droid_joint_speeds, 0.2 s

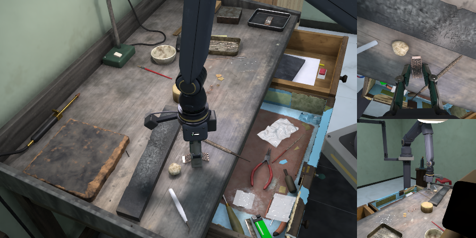R joints -28 62 4 110 -23 8 -21, 423 190 737, 0 0 -100, 96 -29 0, 30. Camera -77 365 1373, 69 -20 -69, -34 -94 -8

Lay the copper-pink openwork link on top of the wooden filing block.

[0.00, 0.00, 0.00, 0.00, 0.00, 0.00, 0.00, 0.85]
